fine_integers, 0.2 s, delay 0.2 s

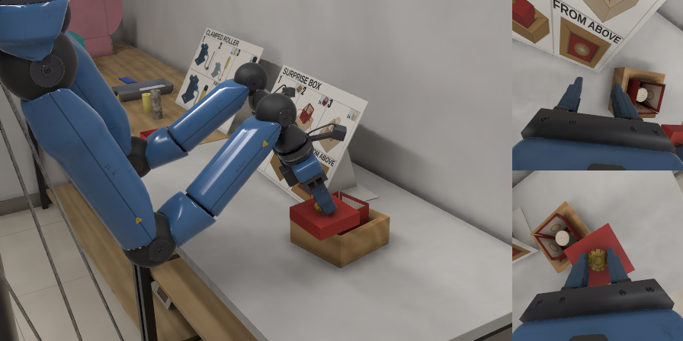R 570 -101 169, 44 5 -89, -5 -100 -8, 35. L 596 179 149, 42 -3 -91, 37 -91 20, 54. Base. Camera 138 -1230 763, 23 89 -40, 96 -27 -4
56978,-10092,16900,-29967,966,-7008,3527,59603,17905,14871,28883,6240,6205,5367,0,0,0

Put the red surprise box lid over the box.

54115,-5433,17107,-29486,-630,-7184,3296,57892,23797,15208,29247,6305,6596,5367,1,-7,0
